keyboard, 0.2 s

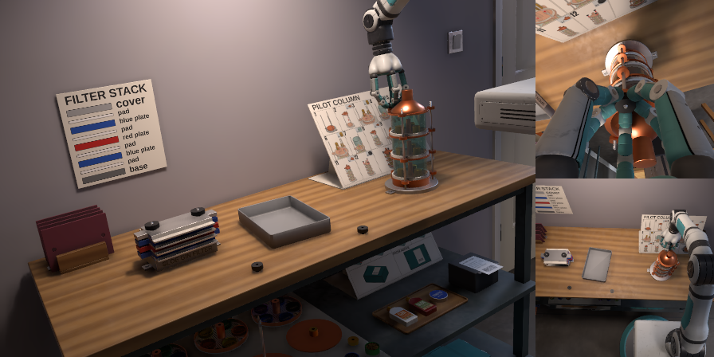R 347 262 1556, 7 99 -12, 73 -13 -67, 20, tips 0 -16 144, 17 -4 144, 12 15 146, -10 16 146, -17 -5 145. Base. Camera 515, -3 28 96, 99 12 0

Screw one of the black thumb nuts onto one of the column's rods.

> e1 x15 index -1 0 -1 ring 0 -2 -2 little 0 1 0
